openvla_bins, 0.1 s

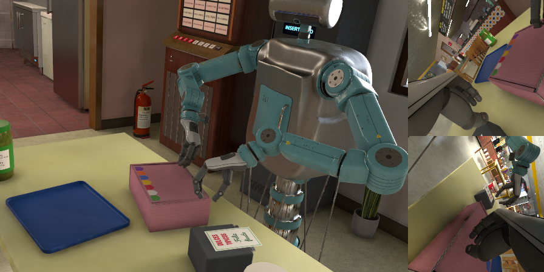R -72 86 1349, -43 88 18, 37 35 -86, 13, tips 15 33 124, 22 62 126, 4 60 125. L 11 158 1083, -32 93 19, 94 30 13, 25, tips 15 -25 124, 21 -65 125, 4 -66 125. Base. Camera 667, 10 -94 -34

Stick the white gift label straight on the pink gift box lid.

119 123 124 131 131 120 34 128 128 128 128 128 128 128 128 128 140 131 122 131 119 138 53 127 134 130 128 123 129 128 125 129 128 128 128
